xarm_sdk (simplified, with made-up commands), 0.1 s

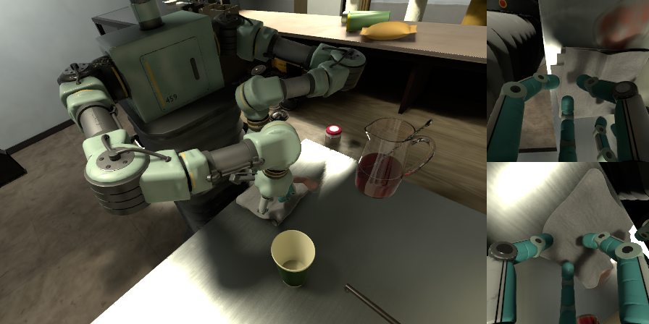R 425 28 981, -24 2 -97, -41 90 12, 44, tips 0 -30 147, 26 15 147, -26 15 147. L 326 96 988, 4 -1 -100, 79 61 3, 26, tips 0 21 146, 18 -10 146, -18 -11 146. Camera 769 -218 1519, -65 35 -68, 59 79 -15
right.set_servo_cartesian([424.9, 27.6, 980.8, 172.9, -12.3, -153.9])
right.set_gripper_position(262)
right.move_thumb(0.0, -29.8, 146.7)
right.move_index(25.6, 14.7, 146.9)
right.move_middle(-26.3, 15.1, 146.7)
left.set_servo_cartesian([326.2, 96.1, 987.8, 178.5, 2.0, 127.4])
left.set_gripper_position(156)
left.move_thumb(0.0, 21.4, 146.2)
left.move_index(18.1, -10.5, 146.1)
left.move_middle(-17.9, -10.7, 146.0)

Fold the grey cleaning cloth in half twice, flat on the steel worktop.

right.set_servo_cartesian([432.6, 45.1, 955.5, 172.5, -12.9, -154.9])
right.move_thumb(0.0, -29.9, 146.7)
right.move_index(25.8, 14.6, 146.8)
right.move_middle(-26.4, 15.1, 146.7)
left.set_servo_cartesian([325.6, 102.7, 990.6, 177.7, 3.1, 128.4])
left.set_gripper_position(175)
left.move_thumb(0.0, 22.7, 146.7)
left.move_index(19.7, -11.3, 147.2)
left.move_middle(-19.5, -11.5, 147.1)
